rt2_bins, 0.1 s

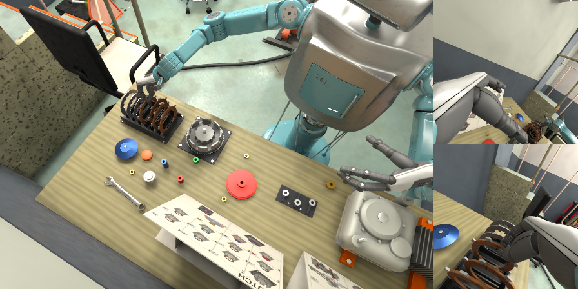R 555 -570 131, 32 6 -94, 19 -98 0, 0, tips 15 41 124, 21 53 125, 7 53 125. L 481 153 464, -8 -96 -26, -99 10 -7, 96, tips 15 12 123, 21 -106 124, 4 -106 125. Base. Camera 855 53 977, -34 -28 -90, -63 78 -1

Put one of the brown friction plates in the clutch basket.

0 128 128 130 128 128 128 255 128 128 128 128 128 128 128 128 128 128 128 128 128 128 128 0 128 128 128 128 128 128 128 128 128 128 128 128
